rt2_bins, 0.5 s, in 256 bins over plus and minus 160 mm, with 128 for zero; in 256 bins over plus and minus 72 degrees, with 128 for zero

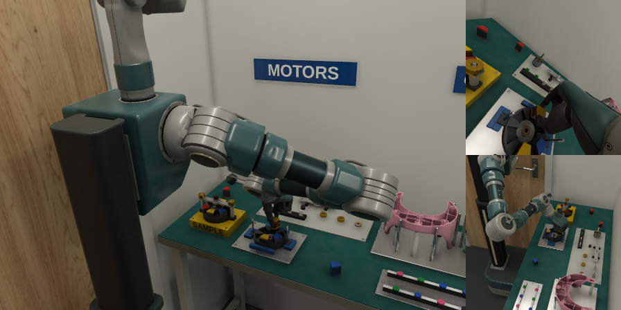R 402 -154 61, 4 -1 -100, 100 -8 4, 7, tips 15 31 124, 16 60 125, 6 45 63, -10 43 56, -22 41 51. Base. Camera -541 -541 737, 80 44 -41, 46 -89 -7

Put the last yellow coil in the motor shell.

0 127 126 121 129 129 128 255 128 128 128 128 128 128 128 128 128 128 128 128 128 128 128 128 128 128
